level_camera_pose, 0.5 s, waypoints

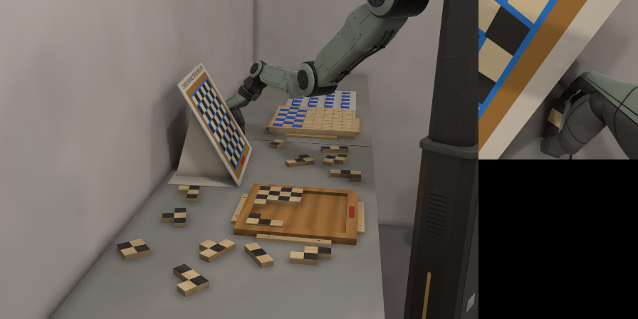R -45 639 1981, 0 100 0, -99 0 15, 55, tips 20 7 149, 20 109 150, 8 53 85, -13 48 76. Base. Camera 660, 0 34 94, 100 0 0
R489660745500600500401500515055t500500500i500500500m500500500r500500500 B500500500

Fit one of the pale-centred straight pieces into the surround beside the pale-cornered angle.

R489657745500600500401500515040t501525499i502475500m500500492r500501494
